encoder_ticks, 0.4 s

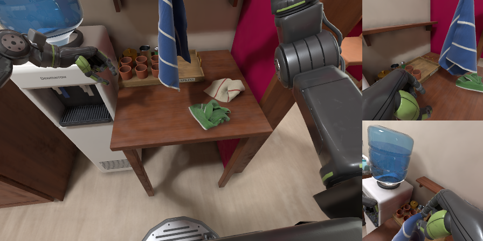R joints 90 14 -27 72 59 -95 27, 590 -60 437, 5 41 -91, 92 33 20, 0, tips 14 41 123, 17 51 124, 6 45 63, -10 43 56, -22 42 51. L joints 69 46 -56 79 108 -60 0, 573 157 189, -19 -56 -81, -85 51 -15, 16, tips 15 -25 124, 15 -68 126, 7 -44 74, -10 -40 66, -21 -39 60. Torso joints 372. Base. Head -8 52. Camera 98 -9 533, 61 -9 -79, -14 -99 0
3070,2203,1739,2870,2725,970,2352,0,14,41,123,17,51,124,6,45,63,-10,43,56,-22,42,51,2835,2573,1406,2946,3275,1363,2044,16,15,-25,124,15,-68,126,7,-44,74,-10,-40,66,-21,-39,60,372,0,0,2048,1957,2640

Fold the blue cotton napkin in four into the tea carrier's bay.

3070,2203,1739,2870,2725,970,2352,0,17,53,118,19,39,119,6,45,63,-11,42,56,-22,42,51,2835,2573,1406,2946,3275,1363,2044,16,15,-26,124,15,-68,126,7,-44,74,-10,-40,66,-21,-39,60,372,0,0,2048,1956,2639
